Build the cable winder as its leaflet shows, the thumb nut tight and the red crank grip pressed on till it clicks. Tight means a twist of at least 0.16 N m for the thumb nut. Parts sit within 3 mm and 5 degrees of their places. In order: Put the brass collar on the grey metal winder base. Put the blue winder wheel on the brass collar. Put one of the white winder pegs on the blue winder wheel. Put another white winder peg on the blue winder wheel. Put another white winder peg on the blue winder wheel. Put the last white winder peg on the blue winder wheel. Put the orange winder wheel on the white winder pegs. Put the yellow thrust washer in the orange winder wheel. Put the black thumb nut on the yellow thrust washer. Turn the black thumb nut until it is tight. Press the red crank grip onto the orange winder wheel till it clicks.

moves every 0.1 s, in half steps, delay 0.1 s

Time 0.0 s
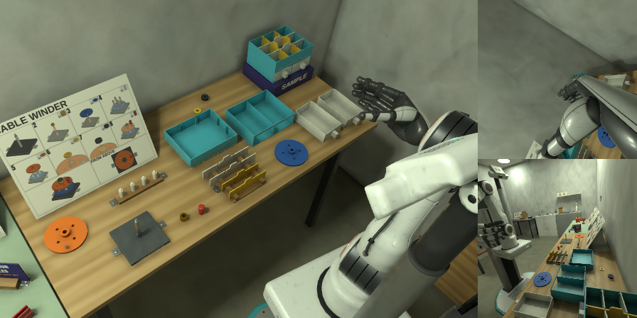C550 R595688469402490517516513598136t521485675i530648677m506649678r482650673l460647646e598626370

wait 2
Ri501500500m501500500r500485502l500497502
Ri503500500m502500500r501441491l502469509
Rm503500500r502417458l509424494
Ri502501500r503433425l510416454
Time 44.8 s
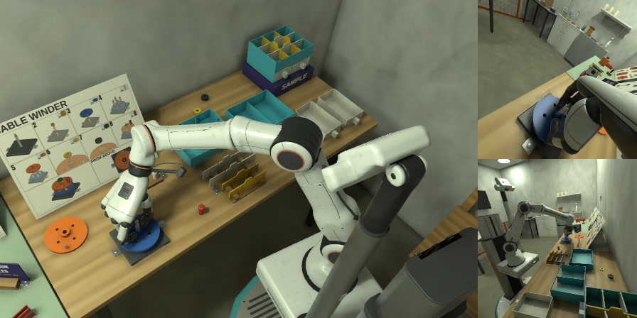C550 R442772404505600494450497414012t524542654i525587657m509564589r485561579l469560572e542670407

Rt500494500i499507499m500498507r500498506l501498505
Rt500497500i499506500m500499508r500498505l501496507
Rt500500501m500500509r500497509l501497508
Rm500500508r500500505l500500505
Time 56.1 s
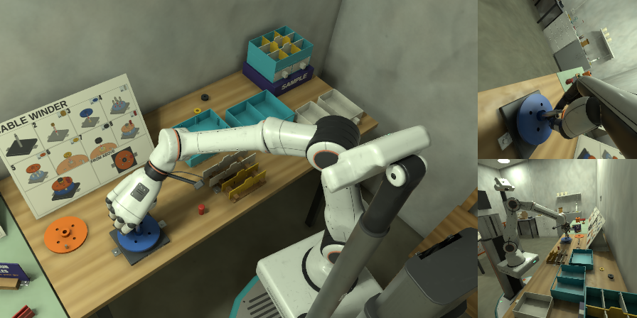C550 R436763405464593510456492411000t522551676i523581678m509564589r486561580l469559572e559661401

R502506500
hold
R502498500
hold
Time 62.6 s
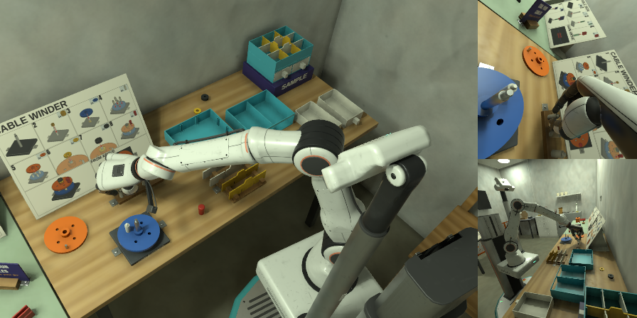C550 R424770438493593535400493499002t522550676i526585678m506562606r486557593l470555585e552664399

Rt500501500i500497500
R502498500t500504499i499497499m501500499l500500499
Rt500508497i499493497m502499495r500500496l501500496
Rt501510497i500492497l501501496
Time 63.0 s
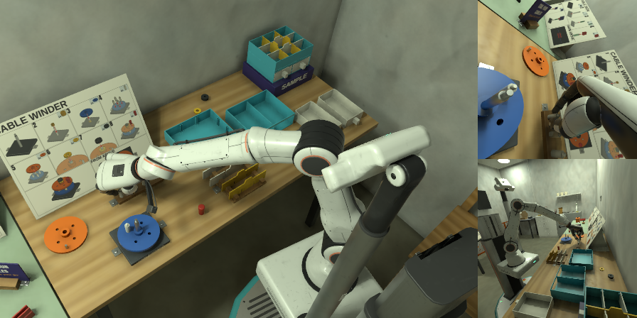C550 R424770438493593535400493499000t521552677i525583678m506562605r486557593l470555584e552664399

Rt501510497i500491497m501500495r500500496l501501496
Rm501500496r500500496l501501496
Rt502510497m501500496r500500496
R502494500t502511497i500491497m501500496r500501496l500501497
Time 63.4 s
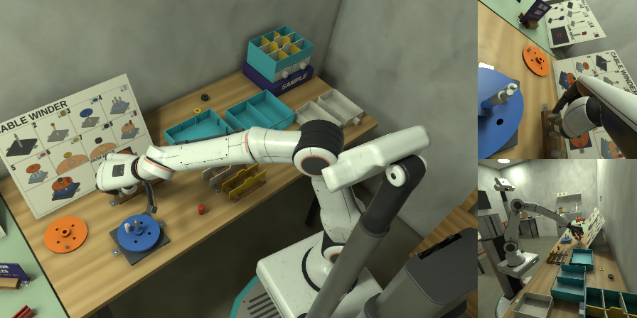C550 R424770438493593535400493499000t521552676i524582677m508562599r486557588l470556579e552664399

R502490500m501500496r499501496l500501497
R505484497i500490497m501500496r499501496l500501497
R508476491m500500496r499501496l500501497
R516468479500504500500t501512497i501489497m500501496
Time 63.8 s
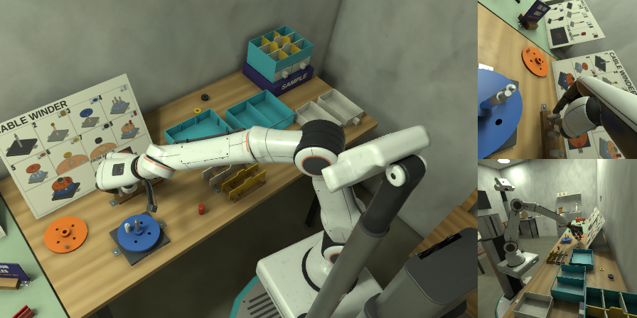C550 R424768438493593535400493499000t521553676i523583677m509562594r486558583l470558575e552664399

R525462466500506500500t502512496r500502498l500501498
R536462448500508500500t502513496i502488496m500501498
R547464438500510500500i502487495r500502499
R552472429500510500500
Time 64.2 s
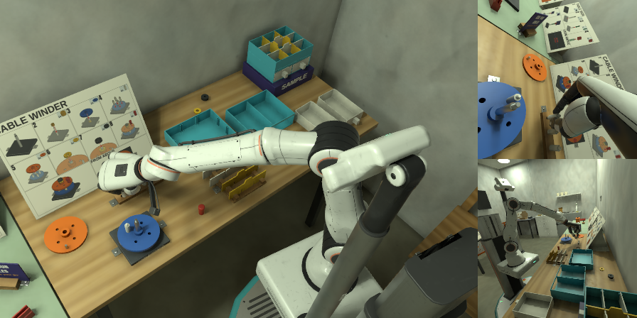C550 R431760429494593535400493503000t520553676i523582678m509564590r486560580l469559572e563659394

R551482426500510498500
R545496435500510498500
R536504452498508498500
R524510468
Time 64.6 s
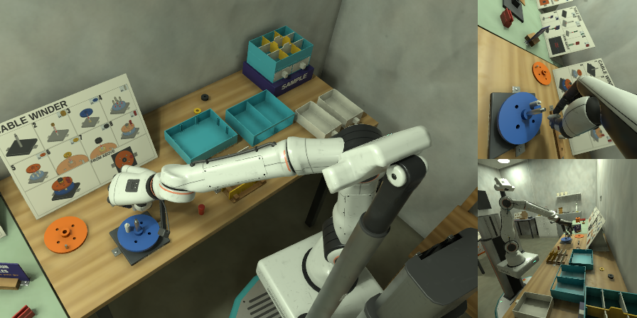C550 R440757416496593536401492510000t520553676i523582677m509564589r486561579l469559572e572658391

R514514482498502498500t501513496
R506514491
R503510496
R502504500500500498500
